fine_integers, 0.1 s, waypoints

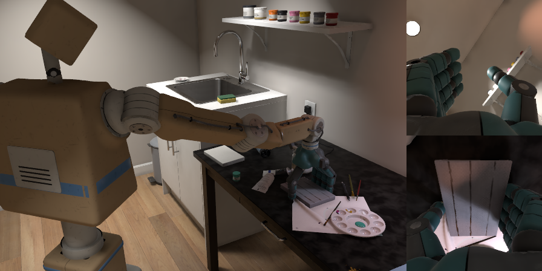R 566 -640 775, 1 -1 -100, 70 -71 1, 119, tips 0 -75 180, 43 70 184, 14 70 184, -14 70 184, -43 70 184. L 595 235 1091, 16 -55 82, 1 -83 -56, 55, tips 0 42 181, 43 -39 184, 14 -39 184, -14 -39 184, -43 -39 184. Camera -755 -709 1525, 87 33 -37, 33 -94 -5
56577,-64004,77541,28935,11890,89,11946,0,-7525,18045,4273,7001,18354,1424,7000,18354,-1424,7001,18354,-4273,7002,18354,59500,23489,109129,-2364,8937,-29399,5518,0,4234,18062,4273,-3864,18382,1424,-3864,18382,-1425,-3864,18382,-4273,-3864,18382

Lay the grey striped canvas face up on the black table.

56587,-63994,78930,28886,11848,118,10488,0,-6259,18225,4273,6514,18402,1424,6513,18402,-1424,6514,18402,-4273,6514,18402,59509,23474,109132,-2308,9069,-29381,5533,0,4257,18099,4273,-3876,18375,1424,-3876,18375,-1424,-3876,18375,-4273,-3876,18375
